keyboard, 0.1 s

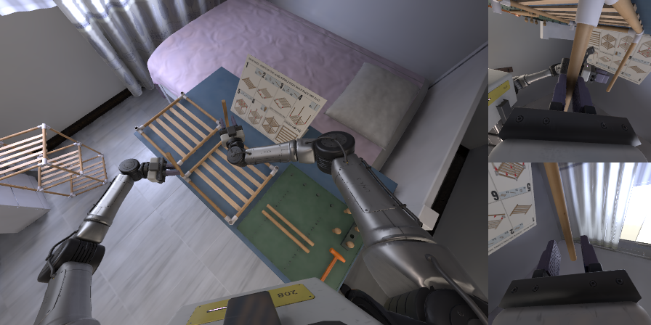R -71 588 417, -29 0 96, -96 0 -29, 36. L -287 659 223, 99 14 6, -6 0 100, 14. Base. Camera 785, 0 93 36, 100 0 0

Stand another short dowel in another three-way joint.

L> a3 f1 l2 x14
